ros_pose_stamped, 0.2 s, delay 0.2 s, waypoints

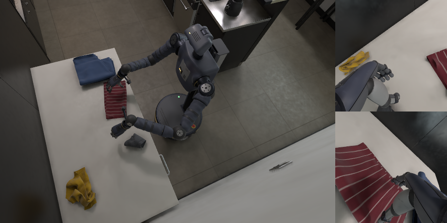R 595 -183 830, 1 0 -100, 100 8 1, 96, tips 15 -11 123, 21 103 125, 4 105 125, -12 106 121, -28 104 102. L 677 185 884, -8 -11 -99, -100 -1 8, 44, tips 15 -17 124, 21 -77 125, 4 -76 125, -13 -77 122, -28 -79 109. Base. Camera 682 687 2252, -26 -34 -90, -91 39 11
right_pose: {position: {x: 0.5950, y: -0.1832, z: 0.8300}, orientation: {x: 0.679, y: 0.734, z: 0.006, w: 0.005}}
right_gripper: {position: 0.0960}
right_thumb: {thumb_x: 0.0149, thumb_y: -0.0115, thumb_z: 0.1230}
right_index: {index_x: 0.0205, index_y: 0.1028, index_z: 0.1252}
right_middle: {middle_x: 0.0038, middle_y: 0.1051, middle_z: 0.1253}
right_ring: {ring_x: -0.0125, ring_y: 0.1056, ring_z: 0.1214}
right_little: {little_x: -0.0280, little_y: 0.1040, little_z: 0.1024}
left_pose: {position: {x: 0.6775, y: 0.1853, z: 0.8837}, orientation: {x: 0.709, y: -0.702, z: 0.009, w: 0.068}}
left_gripper: {position: 0.0444}
left_thumb: {thumb_x: 0.0148, thumb_y: -0.0171, thumb_z: 0.1241}
left_index: {index_x: 0.0208, index_y: -0.0768, index_z: 0.1253}
left_middle: {middle_x: 0.0035, middle_y: -0.0762, middle_z: 0.1254}
left_ring: {ring_x: -0.0126, ring_y: -0.0773, ring_z: 0.1217}
left_little: {little_x: -0.0278, little_y: -0.0793, little_z: 0.1093}
base: {forward: 0.0000, left: 0.0000, turn_left: 0.000}

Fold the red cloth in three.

right_pose: {position: {x: 0.5997, y: -0.1722, z: 0.8320}, orientation: {x: 0.598, y: 0.802, z: 0.006, w: 0.004}}
right_thumb: {thumb_x: 0.0145, thumb_y: -0.0122, thumb_z: 0.1220}
right_index: {index_x: 0.0205, index_y: 0.1045, index_z: 0.1244}
right_middle: {middle_x: 0.0036, middle_y: 0.1058, middle_z: 0.1254}
right_ring: {ring_x: -0.0124, ring_y: 0.1054, ring_z: 0.1211}
right_little: {little_x: -0.0281, little_y: 0.1033, little_z: 0.1028}
left_pose: {position: {x: 0.6775, y: 0.1854, z: 0.8836}, orientation: {x: 0.709, y: -0.702, z: 0.006, w: 0.071}}
left_gripper: {position: 0.0445}
left_thumb: {thumb_x: 0.0149, thumb_y: -0.0172, thumb_z: 0.1241}
left_index: {index_x: 0.0208, index_y: -0.0766, index_z: 0.1253}
left_middle: {middle_x: 0.0036, middle_y: -0.0755, middle_z: 0.1254}
left_ring: {ring_x: -0.0125, ring_y: -0.0771, ring_z: 0.1217}
left_little: {little_x: -0.0278, little_y: -0.0787, little_z: 0.1093}
